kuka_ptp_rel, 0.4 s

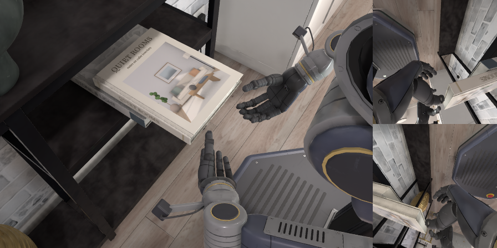R joints -9 -42 2 115 57 -46 101, 286 -45 585, 57 82 0, 0 0 -100, 62, tips 15 8 125, 21 85 126, 4 85 125, -12 86 122, -27 88 109. L joints 4 -40 15 113 66 -67 87, 286 118 585, 58 -82 0, 0 0 100, 61, tips 15 -9 125, 21 -85 126, 4 -85 126, -13 -86 121, -28 -88 109. Torso joints 357. Camera 131 413 1189, 32 -44 -84, -81 -59 0

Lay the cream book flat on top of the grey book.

R: PTP_REL {A1 0.58, A2 8.57, A3 0.48, A4 -4.18, A5 -2.91, A6 -3.45, A7 3.95}
R: GRIP(62.1)
L: PTP_REL {A1 -1.29, A2 8.02, A3 -0.65, A4 -3.83, A5 -3.55, A6 -0.82, A7 4.56}
L: GRIP(61.6)
